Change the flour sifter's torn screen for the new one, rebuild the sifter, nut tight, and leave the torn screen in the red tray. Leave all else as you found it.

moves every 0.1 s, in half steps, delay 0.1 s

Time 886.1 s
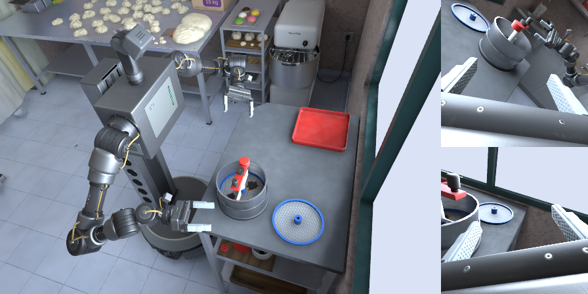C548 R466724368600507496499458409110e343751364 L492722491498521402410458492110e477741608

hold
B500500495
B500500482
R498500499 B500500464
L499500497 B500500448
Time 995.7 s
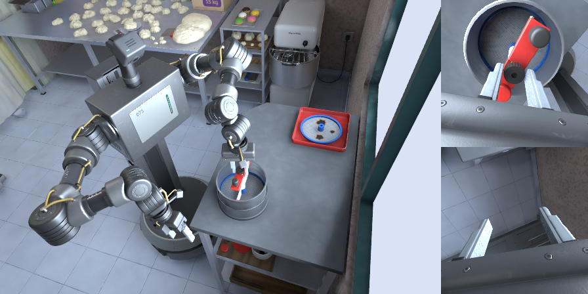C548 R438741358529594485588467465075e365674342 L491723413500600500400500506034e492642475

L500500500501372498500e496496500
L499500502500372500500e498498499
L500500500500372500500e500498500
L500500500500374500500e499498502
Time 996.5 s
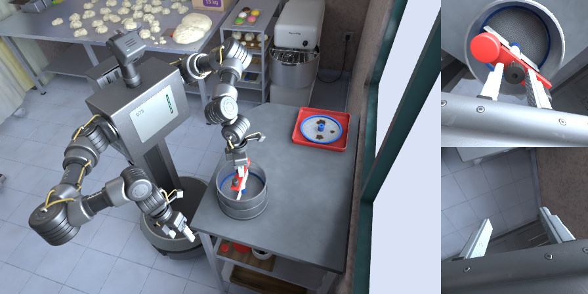C548 R438741358529594485588467465075e365674342 L491723413500600500524500403034e492642475

L500500500500374500500e499500497
L500500500500374500500e499502497
L500500500500374500500e498500499
L500500500500374500500e501502498
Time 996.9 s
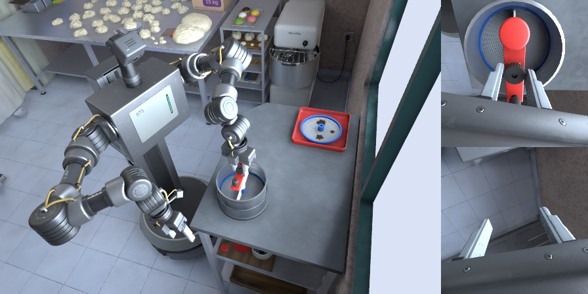C548 R438741358529594485588467465075e365674342 L491723413500600500585500447034e492642475

L499500502500372500500e502502501
L499500502500398500482
L502500501500448500500
L502500501500484500500
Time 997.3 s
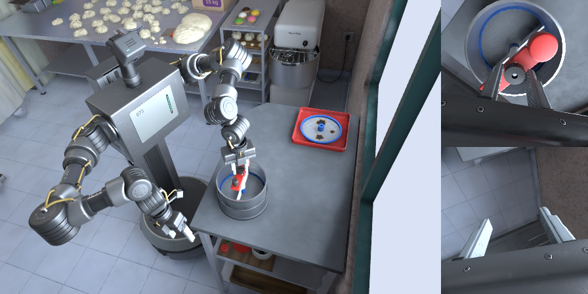C548 R438741358529594485588467465075e365675342 L491723413500600500595500531030e492642475

hold
L500500500500526500500
L500500500500574500500e486480503
L500500500500612500500
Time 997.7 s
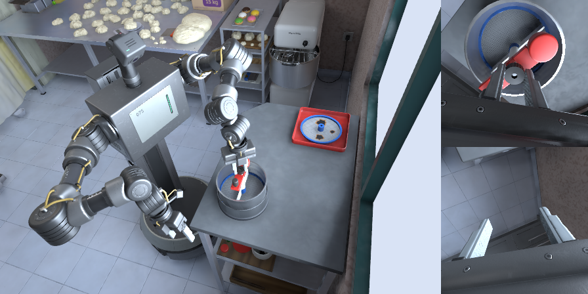C548 R438741358529594485588467465075e365674342 L491723413500600500598500522028e493643475

L500500500500626500500
L500500500500628500500e476472504
L500500500500628500500
L500500500500628500500
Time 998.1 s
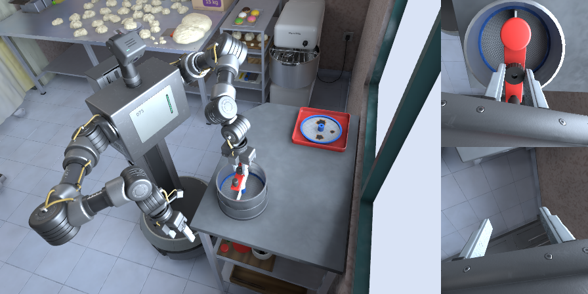C548 R438741358529594485588467465075e365674342 L491723413500600500580500440028e489637476

L500500500500626500500
L500500500500628500500e491490499
L499500502500628500500e496496500
L499500502500628500500e500500500
